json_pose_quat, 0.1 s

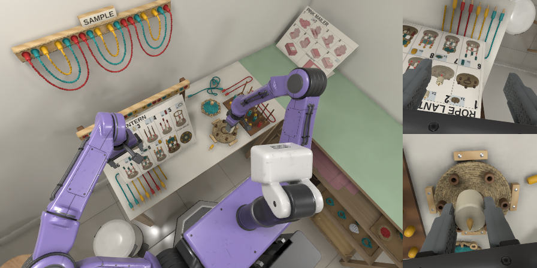R 389 -352 104, 0 -1 -100, -8 100 -1, 37. L 452 165 366, 0 0 -100, 0 100 0, 94. Base. Camera 121 182 1096, 30 -34 -89, -62 -78 9
{"right": {"position": [0.389, -0.352, 0.104], "rotation": [0.001, -0.039, 0.999, -0.003], "gripper": 0.037}, "left": {"position": [0.452, 0.165, 0.366], "rotation": [0.000, 0.001, -1.000, 0.000], "gripper": 0.094}, "base": [0.000, 0.000, 0.000]}

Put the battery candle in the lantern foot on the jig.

{"right": {"position": [0.392, -0.353, 0.101], "rotation": [0.001, -0.038, 0.999, -0.003], "gripper": 0.034}}
